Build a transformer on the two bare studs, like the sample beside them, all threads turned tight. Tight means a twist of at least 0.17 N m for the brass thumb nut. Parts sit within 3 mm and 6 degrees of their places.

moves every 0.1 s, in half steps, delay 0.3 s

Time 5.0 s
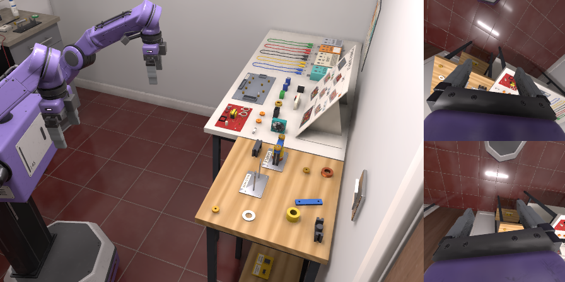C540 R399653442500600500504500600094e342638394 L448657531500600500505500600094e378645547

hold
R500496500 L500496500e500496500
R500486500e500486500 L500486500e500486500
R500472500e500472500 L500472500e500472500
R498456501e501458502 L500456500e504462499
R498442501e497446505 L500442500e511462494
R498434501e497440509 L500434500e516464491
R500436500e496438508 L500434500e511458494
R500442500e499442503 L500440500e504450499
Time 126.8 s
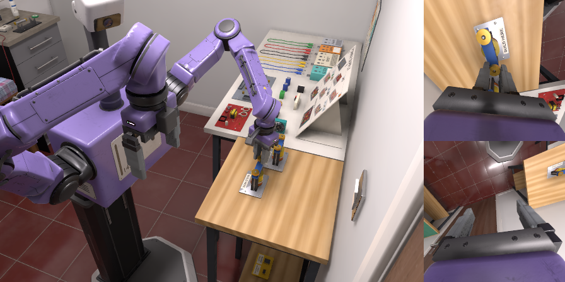C540 R472617377500600500552500586094e399601362 L541712480500600500433500574024e513628553

L500502500498542501500e504522511
L500502500498586501500
L500502500500622500500e509546520
L500502500500632500500
L500502500500634500500
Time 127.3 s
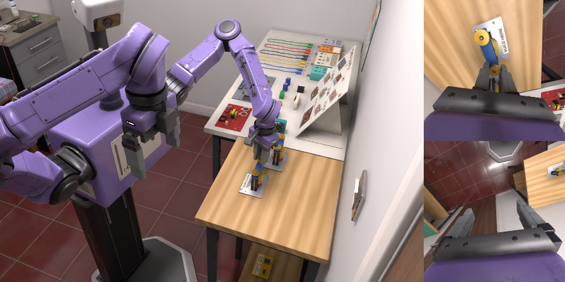C540 R472617377500600500552500586094e399601362 L541713480500600500442500581024e513629554

L500502500500634500500e505536515
L500502500500634500500
L500502500500632500500
L500500500500632500500
L500500500500632500500e502526508
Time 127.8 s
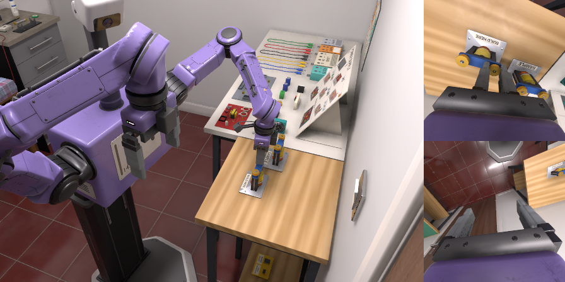C540 R472616377500600500552500586094e399601362 L541713480500600500534500594024e515637557

L502500499500634500500
L502500499500632500500
L502500499498632501500
L502500499500632500500
L502500499500632500500
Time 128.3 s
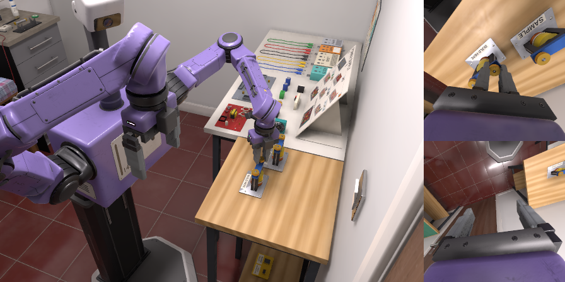C540 R472617377500600500552500586094e399601362 L541713480500600500597500523024e515643559

L502500499500632500500
L502500499500632500500
L502500499500632500500e501516504
L501500497500632500500
L501500497500632500500
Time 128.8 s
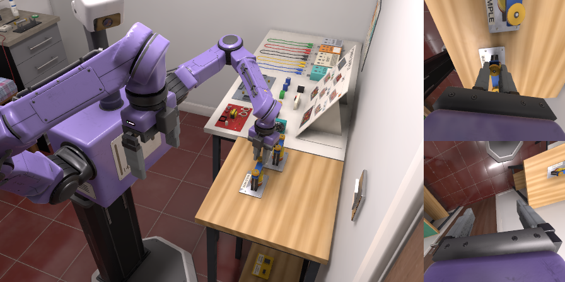C540 R472617377500600500552500586094e399601362 L541713480500600500579500439024e516645559

L501500497498632501500
L501500497498632501500
L501500497500632500500
L499500498499632498500
L499500498497632499500
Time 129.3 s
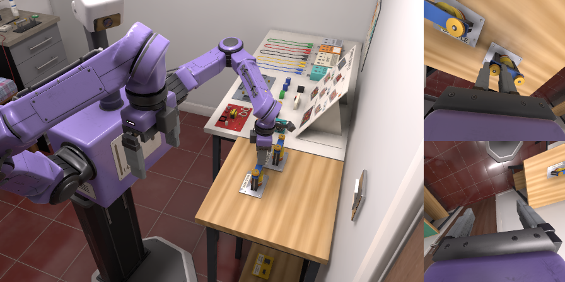C540 R472616377500600500552500586094e399601363 L541713480500600500483500402024e516648559

L499500498498628501500
L499500498500610500500
L499500498500586500500
L499500498500550500500
L500500500500524500500
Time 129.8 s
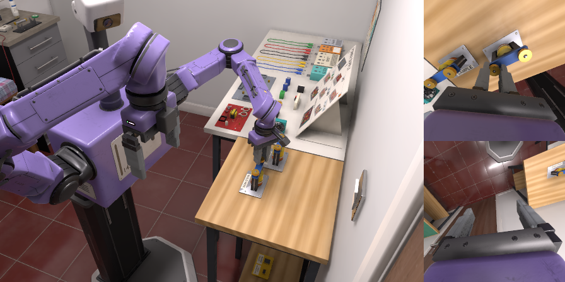C540 R472617377500600500552500586094e399601363 L541713480500600500409500459024e516649559

hold
hold
hold
L500500500500500500510
hold
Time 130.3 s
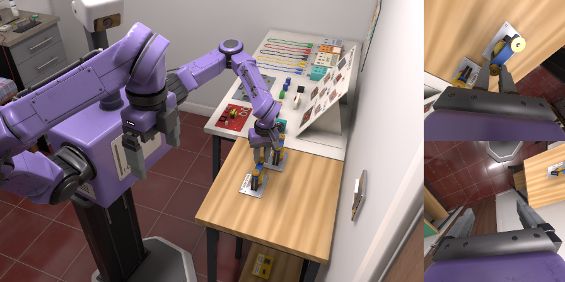C540 R472617377500600500552500586094e399601363 L541713480500600500401500489024e516650559

hold
hold
L500500500500492500500
L500500500500452500500e501506502
L500500500500408500500
L500500500500374500500
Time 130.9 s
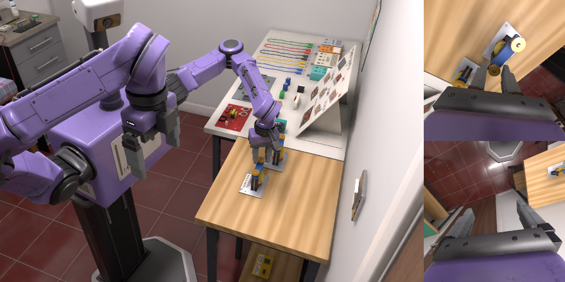C540 R472617377500600500552500586094e399601363 L541713480500600500401500489034e516650559

L500500500500364500500
L500500500500360500500
L500498500500360500500
L500498500500360500500
L500500500500360500500
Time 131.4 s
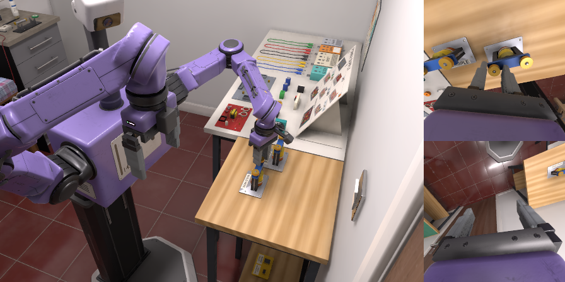C540 R472617377500600500552500586094e399601362 L541713480500600500434500425034e516649560

L500500500500360500500
L500500500500360500500e499492498
L500498500500362500500
L498500501501360502500
L500500500501360502500
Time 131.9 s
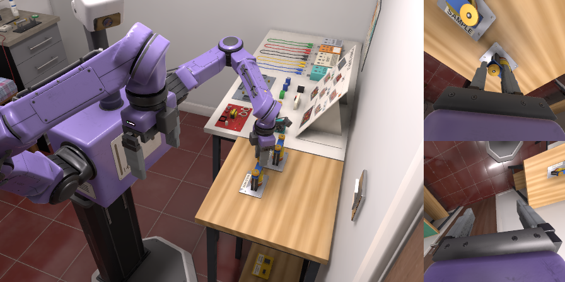C540 R472617377500600500552500586094e399601362 L541713480500600500533500405034e516647559

L500500500501360502500e499490498
L500500500500360500500
L500500500500360500500
L500500500500360500500
L500500500500362500500
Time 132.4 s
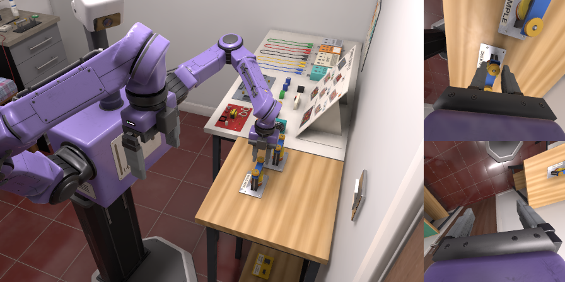C540 R472617377500600500552500586094e399601362 L541713480500600500598500481034e516644559

L498500501500362500500e498478492
L498500501501360502500
L498500501501360502500e498476492
L500498500500360500500
L500498500500360500500e494470489
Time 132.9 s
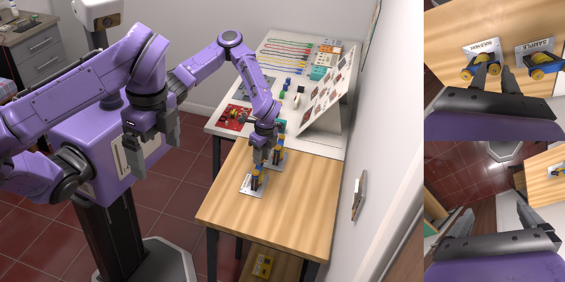C540 R472617377500600500552500586094e399601362 L541713480500600499573500568034e515640558

L500498500500364500500
L500500500500384500500e494470489
L500500500500410500500
L500500500500446500500
hold
